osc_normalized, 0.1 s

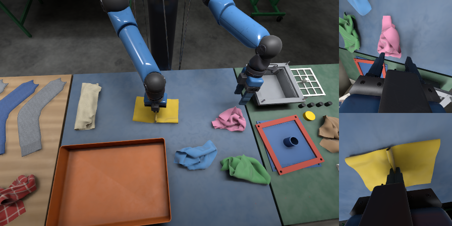R 433 -18 23, 0 0 -100, -4 -100 0, 4. L 410 357 128, 31 0 -95, -95 1 -31, 59. Base. Camera 738 10 704, -39 5 -92, 0 100 6

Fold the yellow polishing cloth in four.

[-0.002, 0.002, 0.048, 0.000, 0.000, 0.000, 1.00, 0.000, 0.000, 0.000, 0.000, 0.000, 0.000, -0.25, 0.000, 0.000, 0.000]
